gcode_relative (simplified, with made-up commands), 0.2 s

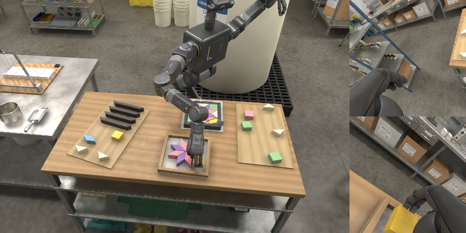R 562 -629 85, 1 1 -100, 64 -77 0, 45, tips 15 17 124, 24 77 125, 6 77 125, -10 42 56, -22 41 51. L 266 288 451, 0 0 -100, -100 0 0, 96, tips 15 12 123, 21 -106 124, 4 -106 125, -13 -107 122, -28 -104 102. Base. Camera 1071 -1228 1100, -54 48 -69, 67 74 -1

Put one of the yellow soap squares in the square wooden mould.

T1 G91 G1 X0.4 Y0.5 Z0.3 A0.0 B0.0 C0.0 S29.7
